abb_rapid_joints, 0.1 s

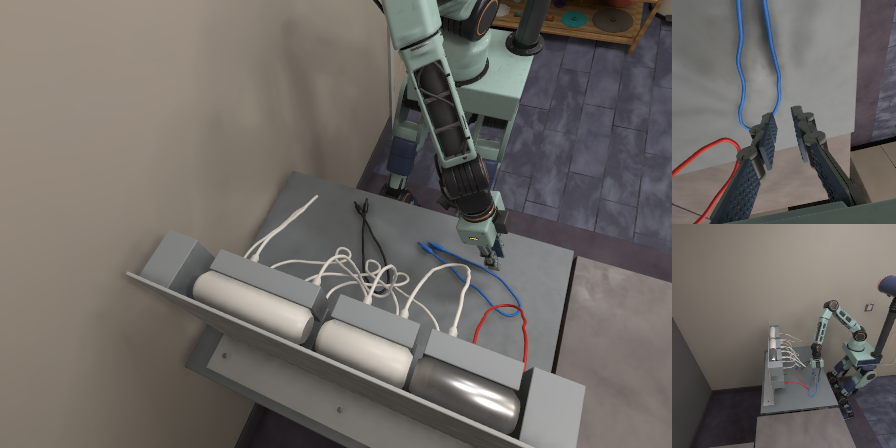R joints 18 43 41 119 -14 21 -63, 437 220 91, 1 38 -93, -100 2 0, 22. Torso joints 356. Base. Camera 858 149 948, -38 -30 -87, -40 90 -14
MoveAbsJ [18.0,42.7,41.0,118.7,-14.3,21.0,-62.9], vmax, fine, tool0;
g_MoveTo 22.1;
Set_torso [355.8];
Set_base [0.0,0.0,0.0];

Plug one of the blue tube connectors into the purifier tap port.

MoveAbsJ [20.9,40.6,43.5,119.5,-13.1,23.4,-63.8], vmax, fine, tool0;
